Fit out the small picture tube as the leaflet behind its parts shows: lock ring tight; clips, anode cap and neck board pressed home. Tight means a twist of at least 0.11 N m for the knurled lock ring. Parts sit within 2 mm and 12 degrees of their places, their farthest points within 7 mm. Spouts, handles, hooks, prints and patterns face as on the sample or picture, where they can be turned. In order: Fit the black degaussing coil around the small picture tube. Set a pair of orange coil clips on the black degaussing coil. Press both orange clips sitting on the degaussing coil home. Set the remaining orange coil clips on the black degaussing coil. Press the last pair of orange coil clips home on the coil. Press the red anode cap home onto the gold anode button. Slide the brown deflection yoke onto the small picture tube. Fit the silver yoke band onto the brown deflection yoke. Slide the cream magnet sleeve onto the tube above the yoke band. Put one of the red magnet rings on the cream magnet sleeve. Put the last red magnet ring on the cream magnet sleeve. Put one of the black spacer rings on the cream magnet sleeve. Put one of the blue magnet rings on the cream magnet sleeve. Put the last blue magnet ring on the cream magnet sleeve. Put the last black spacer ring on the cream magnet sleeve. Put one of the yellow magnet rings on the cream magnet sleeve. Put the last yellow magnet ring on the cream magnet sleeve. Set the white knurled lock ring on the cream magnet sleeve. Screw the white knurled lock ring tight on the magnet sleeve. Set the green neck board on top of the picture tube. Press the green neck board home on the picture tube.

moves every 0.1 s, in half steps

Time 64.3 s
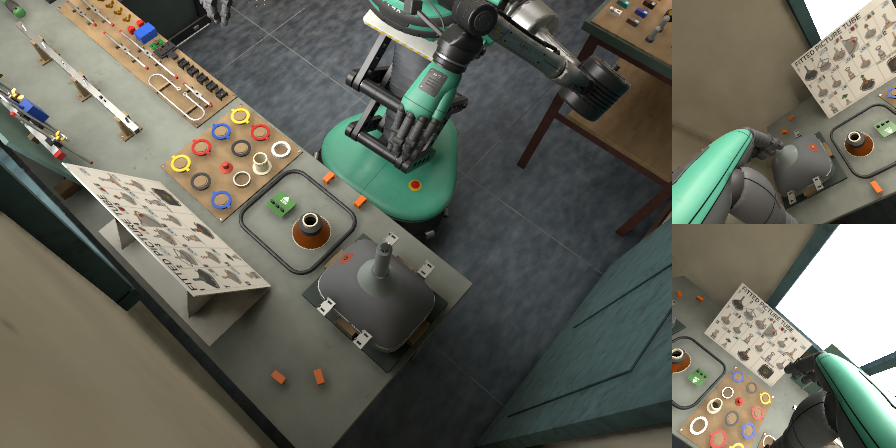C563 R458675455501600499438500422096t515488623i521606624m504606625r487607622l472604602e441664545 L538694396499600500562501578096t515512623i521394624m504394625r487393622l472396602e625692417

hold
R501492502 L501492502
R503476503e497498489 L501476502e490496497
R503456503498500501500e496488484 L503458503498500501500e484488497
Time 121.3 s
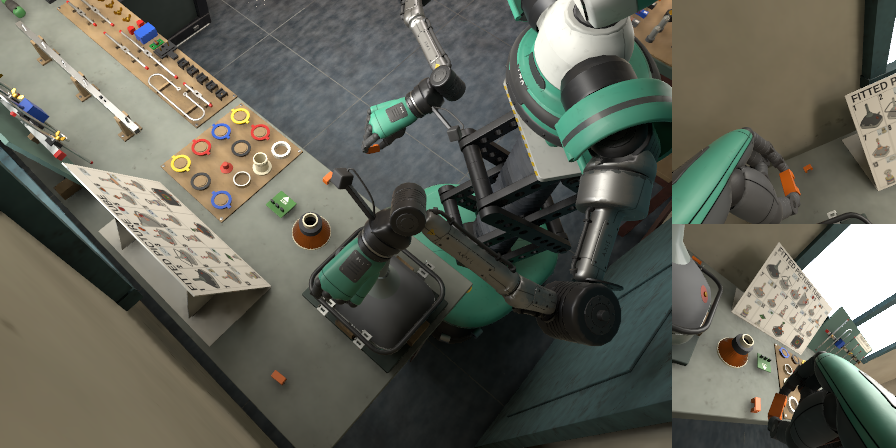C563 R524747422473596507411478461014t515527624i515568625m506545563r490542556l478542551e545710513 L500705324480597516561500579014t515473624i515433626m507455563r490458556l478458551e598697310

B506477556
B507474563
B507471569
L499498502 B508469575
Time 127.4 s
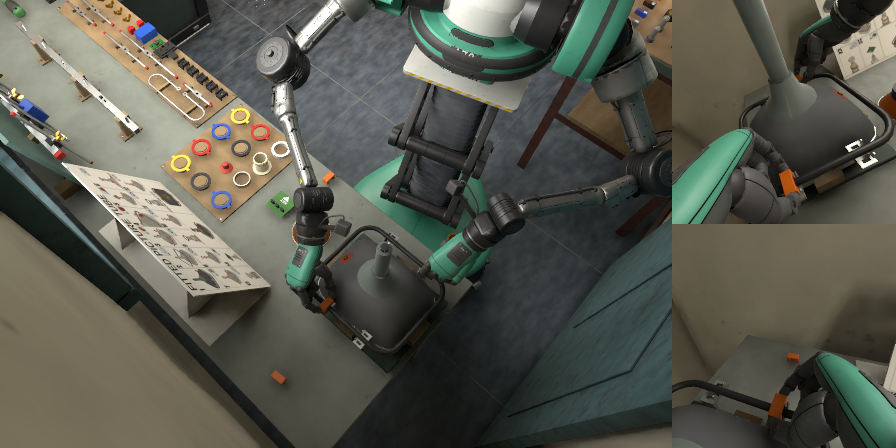C563 R496764336542582461431501427014t515527624i515567625m506545563r490542556l478542551e473716455 L553761354482597518567499574014t515473624i515433626m507455563r490458556l478458551e660720388

R498504501 L499504502
R500506500 L500506500
hold
L500502500
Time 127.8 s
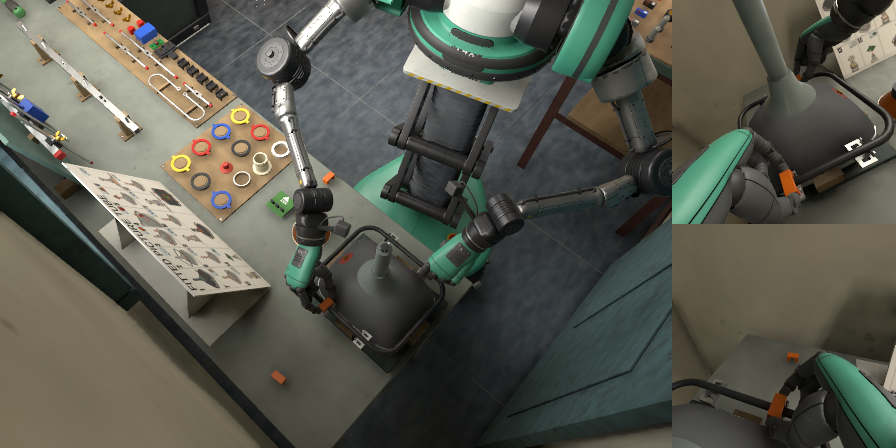C563 R495764336542582461431501427014t516527624i515567625m506545563r490543556l478542551e473716455 L553762354482597518567499574014t515473624i515433625m507455563r490457556l478458551e660720388

hold
hold
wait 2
L502500501
L502502501
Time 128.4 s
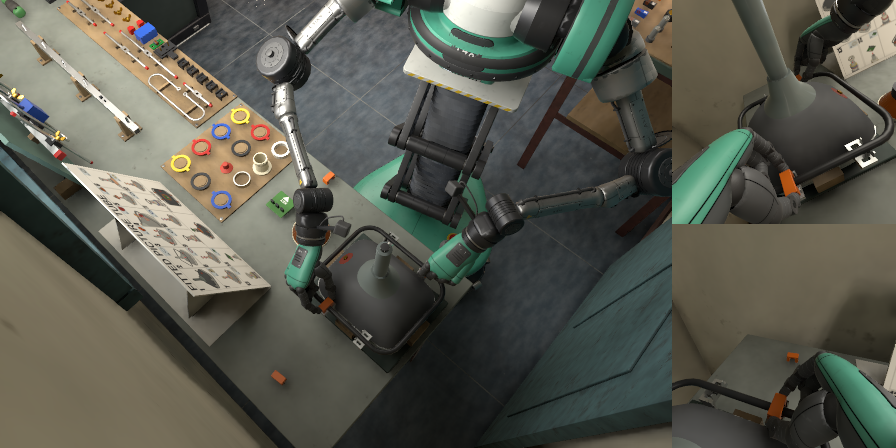C563 R495764336542582461431501427014t516527624i515567625m506545563r490543556l478542551e473716455 L553762354482597518567499574014t515473624i515433625m507455563r490457556l478458551e660720388

Rt500510497
hold
hold
Rt500505499i501495499 Lt501495499i501506499
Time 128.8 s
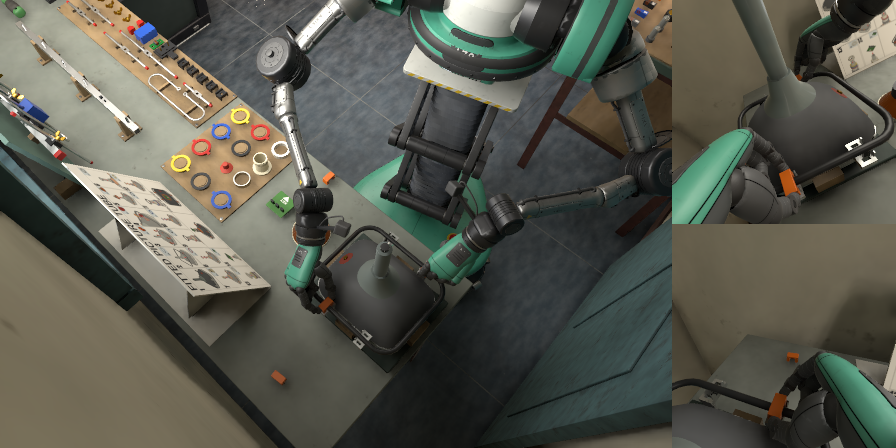C563 R495764336542582461431501427014t515527624i515567625m506545563r490543556l478542551e473716455 L553763354482597518567499574014t515473624i515433625m507455563r490457556l478458551e660720388

Rt500500501i500499500 Lt499500500i500501500
Rt500499500i500501500 Lt500501500i500499500
Rt501499500i500502500 Lt500502500i500498500
Rt500498500i500502500 Lt500502500i500498500
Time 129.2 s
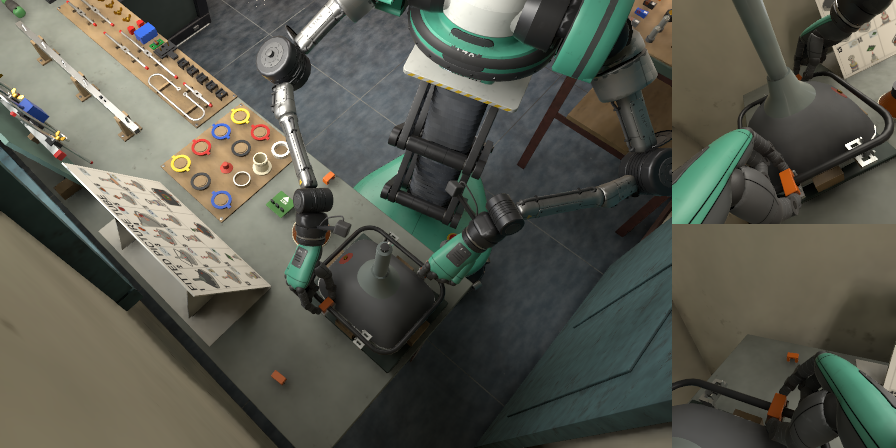C563 R495764336542582461431501427017t515525624i515569625m506545563r490543556l478542551e473716455 L553763354482597518567499574017t515474624i515431626m507455563r490457556l478458551e660720388

Rt500497500i500503500 Lt500503500i500498500
Lt500503500i500497500
Rt500497500m500499505r500500503l500499501 Lt500503500i500498500m500501503r500501502l500501502
Rm500499506r500499504l501498505 Lm500501507r500501504l501503503
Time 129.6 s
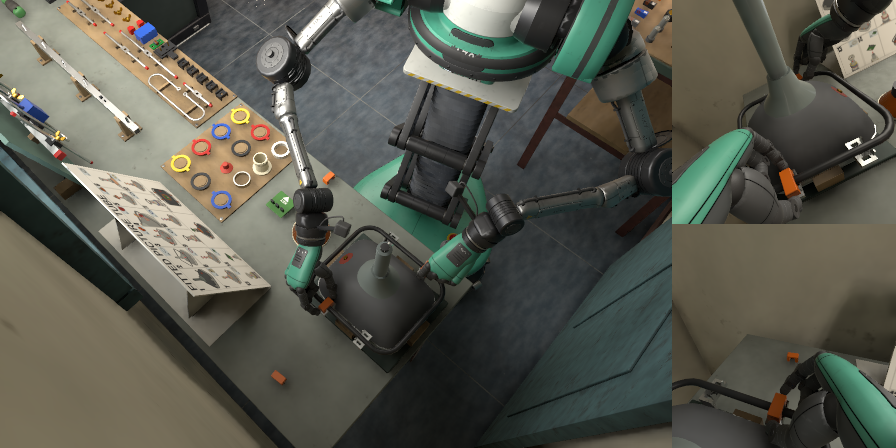C563 R495764336542582461431501427021t515522624i515572625m506545564r490543557l478542551e473716455 L553763354482597518567499574021t515478624i515428626m507456563r490458556l478459552e660720388

Rt500499500m500500506r500499503l500498504 Lm500502507r500503505l501502505
R500496500m500499505r500500502 L500494500m500500506r500501506
R502490501r500500502l500500502 L500488500m499500505
R499480498503500505500 L503482503r500500504l500500502
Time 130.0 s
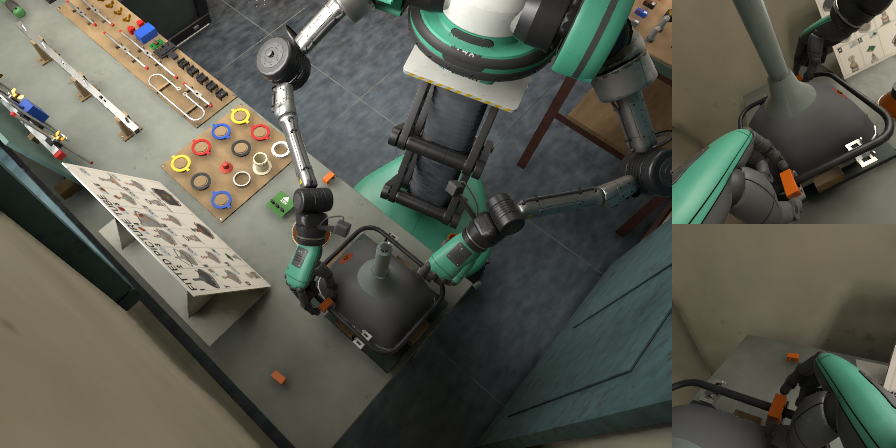C563 R496764336542582461431501427021t515522624i515572625m506544571r490542560l478540555e473716455 L553762354482597518567499574022t515478624i515427626m507457572r490460563l479461557e660720388

R496474493511500512500m500500502r500500502l501500502 L507478506
R491476481517500520500m500500502r500500502 L513480514499500502500r500500502l500500502
R484486468522500523500m500500502l500500502 L522490523
R484494468522500525500r500500502l500500502 L524498526499502502500l500500502
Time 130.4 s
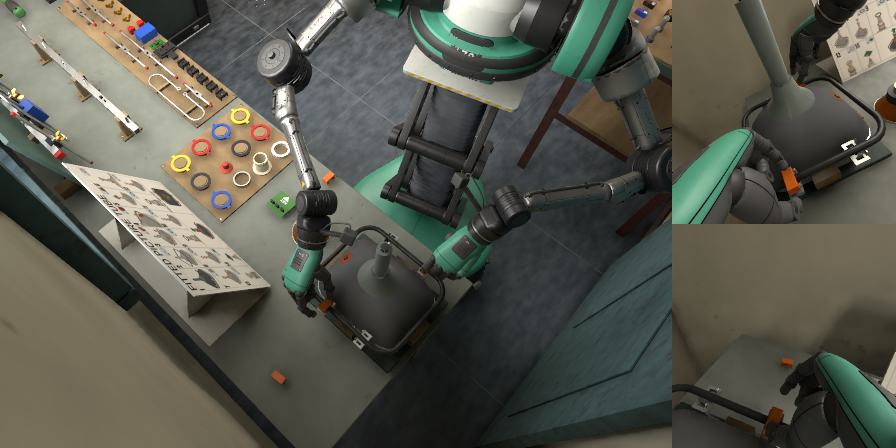C563 R494760333534589469431500427021t515522624i515572625m506543573r490542563l479540557e475711448 L555758356481597517567500574022t515478624i515427626m506457574r490460565l479461558e664718389

R490498478522500525500m500500501 L516502517
R496506491517500520500r500499501 L506508508
R499514496r500499501 L503514503
R500520500l501499501 L503520503
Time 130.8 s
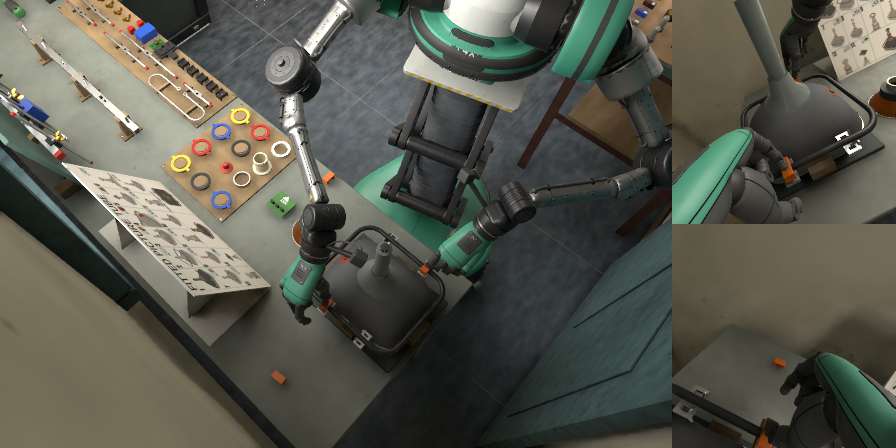C563 R491761330520596481431500427021t515521624i515572625m507543574r490541565l478540559e480708440 L557759359480597517568501573022t515479624i515427626m506457574r490460566l478461560e666717390

R501526502r500499501 L503526505
R502532501 L503532505
R501538498r500499501 L503538505i500501500
R499542498t499498501e502508501 L503540503i500502500
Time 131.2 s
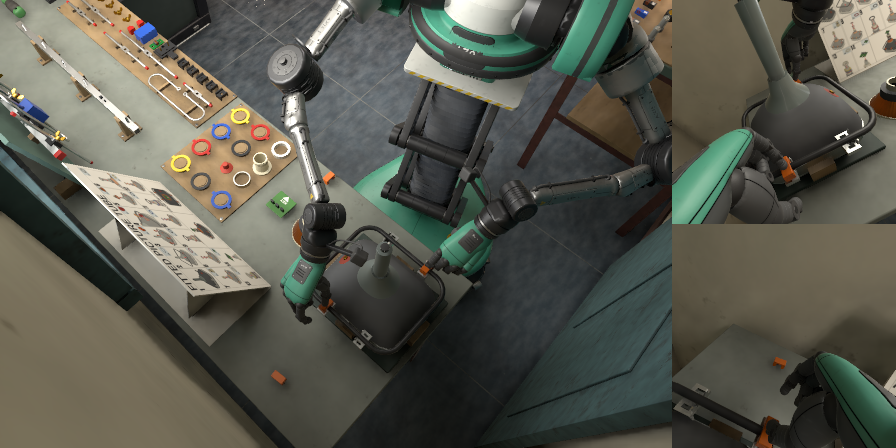C563 R492761330520596481432500427019t516523624i515572625m507543574r490540566l479539560e481709440 L558760359478597514568505573022t515479624i515426625m506457574r490460566l478461560e667717391

Rt499497501 L503542503
R499540498 Li500504500
Rt499496501
R499534498 L501532502i500505501
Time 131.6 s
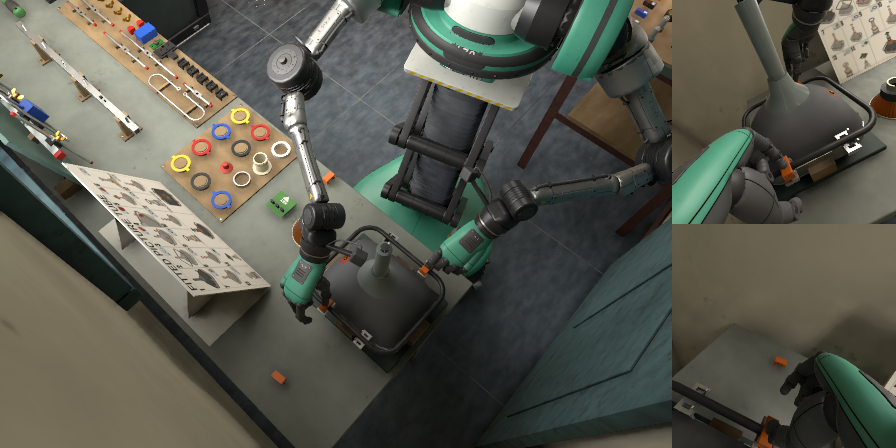C563 R492761330521596481432501427020t516523623i515572625m507543574r490540566l479539560e480708440 L558760359477596513568506573023t515479624i515425625m506457574r490460566l478461560e668717392

R499522498t498496502 L500520500
R499510498t498495502 L499508498
R499498496 L497498497i500506500
R499488498 L497488497i499505500
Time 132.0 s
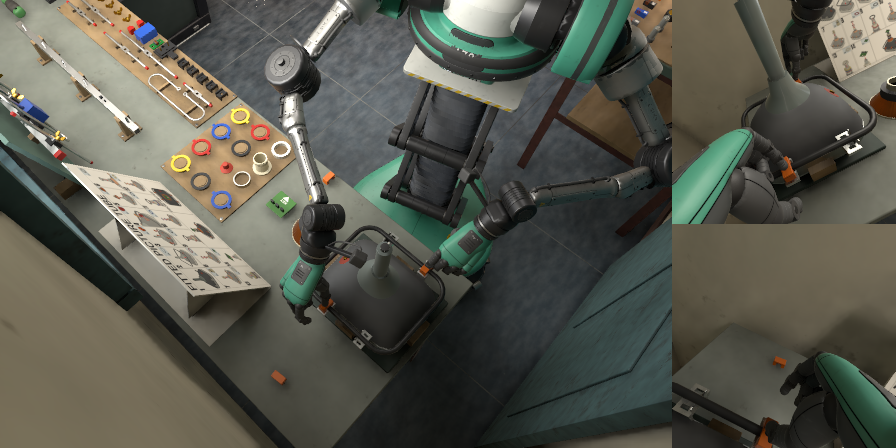C563 R491761330521596482431501427021t515522625i515572625m507543574r490540566l479539560e480708440 L557760359479597516568503573022t515479624i515427626m506457574r490460566l478461560e667717391

R500482500t498496501 L497482497
R500482500t500500499 L499482498i500499500
Rt501503499 Li500498500
L500498500
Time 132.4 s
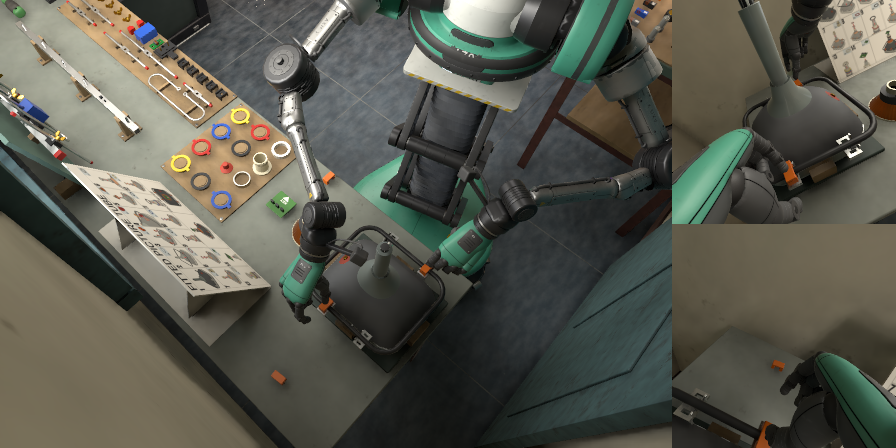C563 R491758330520596482431500427023t514520625i515572625m507543574r490540566l479539560e479707440 L557757358480597517568501573021t515479624i515429626m506457574r490460566l478461560e666717390

R500500500 Li500498500
hold
R501492504t500497500i499503500 L500496500t500503500i500496500
R501480511500498500500 L500490500
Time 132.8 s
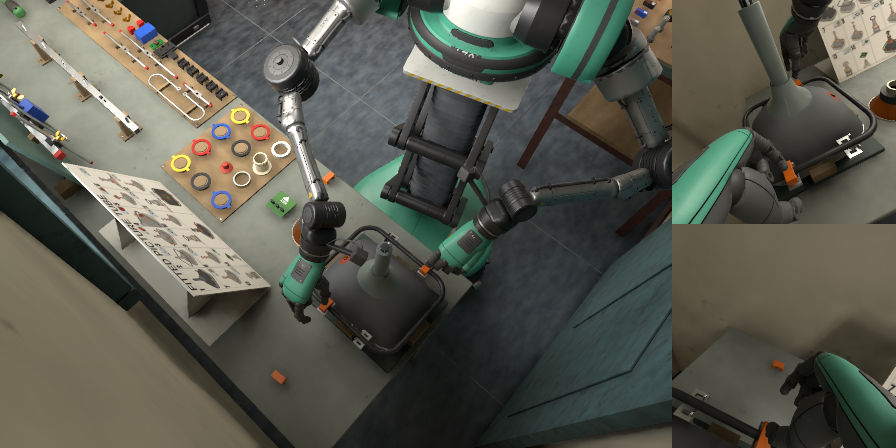C563 R491758330520596482431500427022t515521624i515573625m507543574r490540566l479539560e479707440 L557757358481597517568500573022t515479624i515427626m506457574r490460566l478461560e666717390

R503462526500494500500i500503500 L500482500
R508448546500488500500i500501500 L498474501
R518440566500484500500e450480552 L493464502
R531440580500480500500 L489456503
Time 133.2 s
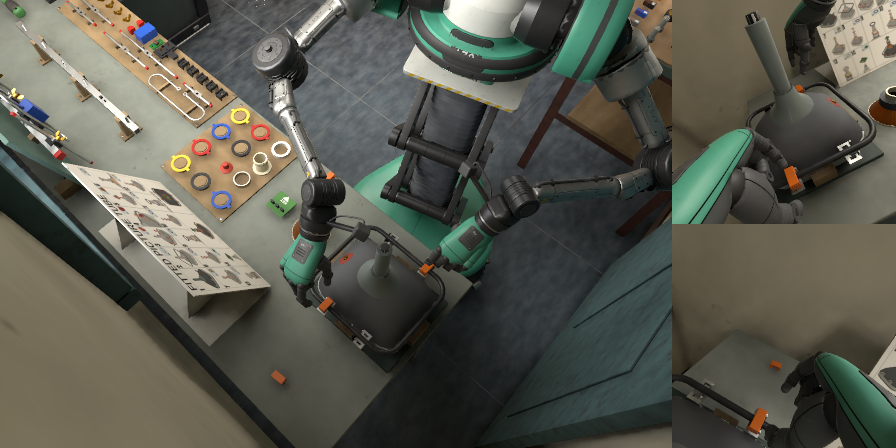C563 R493748338521596482437500423026t515518624i515575625m507543574r490540566l479539560e472704448 L556752358481597517568501573026t515481624i515425626m506457574r490460566l478461560e665716388

R551454583502476501500 L485450502
R572476581502474501500 L483444501
R589498574502476499500 L481438501
R598512566502478499500e494508519 L482436499e472486473
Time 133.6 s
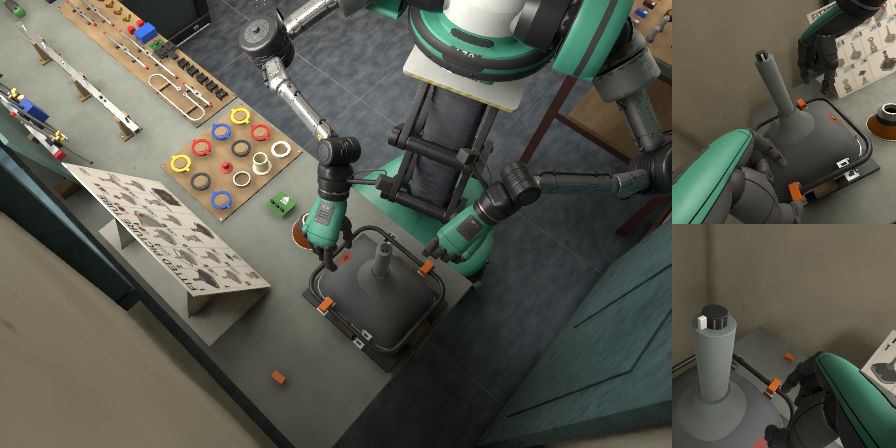C563 R507742354523596486450499413026t515518624i515575625m507543574r490540566l479539560e466704457 L553740359481597517568501573026t515481624i515424626m506457574r490460566l478461560e661715385

R601520560502478499500e502512507 L479436500
R602524557500478500500e508516500 L479436500
R603528555500480500500 L479436502
R601532552502480501500 L479436500
